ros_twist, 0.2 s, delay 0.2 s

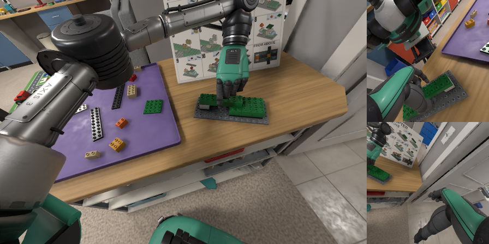R 390 -303 278, 0 0 -100, 100 -1 0, 96, tips 15 -12 123, 21 106 124, 4 106 125, -13 107 122, -28 104 102. L 550 66 55, -1 3 -100, 99 14 0, 27, tips 15 -19 124, 16 -77 125, 6 -44 67, -10 -41 58, -22 -41 53. Base. Camera 233 32 349, 53 30 -79, 34 -93 -13

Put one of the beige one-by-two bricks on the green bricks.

right_twist: {linear: {x: 0.000, y: 0.000, z: 0.000}, angular: {x: 0.00, y: 0.00, z: 0.00}}
right_gripper: {position: 0.096}
right_thumb: {thumb_x: 0.000, thumb_y: 0.000, thumb_z: 0.000}
right_index: {index_x: 0.000, index_y: 0.000, index_z: 0.000}
right_middle: {middle_x: 0.000, middle_y: 0.000, middle_z: 0.000}
right_ring: {ring_x: 0.000, ring_y: 0.000, ring_z: 0.000}
right_little: {little_x: 0.000, little_y: 0.000, little_z: 0.000}
left_twist: {linear: {x: -0.005, y: 0.127, z: 0.063}, angular: {x: -0.05, y: -0.02, z: 0.54}}
left_gripper: {position: 0.029}
left_thumb: {thumb_x: -0.001, thumb_y: 0.005, thumb_z: 0.005}
left_index: {index_x: -0.003, index_y: -0.002, index_z: 0.005}
left_middle: {middle_x: 0.000, middle_y: 0.000, middle_z: 0.007}
left_ring: {ring_x: 0.000, ring_y: 0.006, ring_z: 0.006}
left_little: {little_x: 0.001, little_y: 0.003, little_z: 0.012}
cmd_vel: {linear: {x: 0.000, y: 0.000}, angular: {z: 0.00}}
